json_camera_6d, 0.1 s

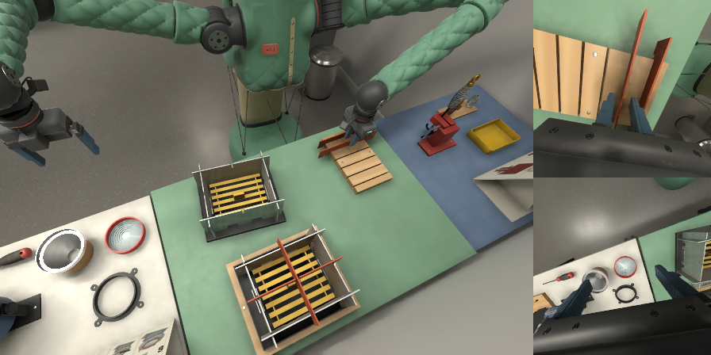R -470 -54 604, -2 48 87, 96 -24 16, 110. L 309 -141 945, -2 49 87, -40 -80 44, 26. Camera 810, 2 -49 -87
{"right": {"position": [-0.470, -0.054, 0.604], "rotation": [-0.289, -0.840, 0.459, 0.957, -0.244, 0.157], "gripper": 0.110}, "left": {"position": [0.309, -0.141, 0.945], "rotation": [-0.915, 0.344, -0.210, -0.403, -0.804, 0.438], "gripper": 0.026}}

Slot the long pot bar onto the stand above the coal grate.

{"right": {"position": [-0.469, -0.053, 0.604], "rotation": [-0.289, -0.841, 0.458, 0.957, -0.242, 0.158], "gripper": 0.110}, "left": {"position": [0.310, -0.131, 0.963], "rotation": [-0.915, 0.339, -0.219, -0.402, -0.806, 0.434], "gripper": 0.000}}
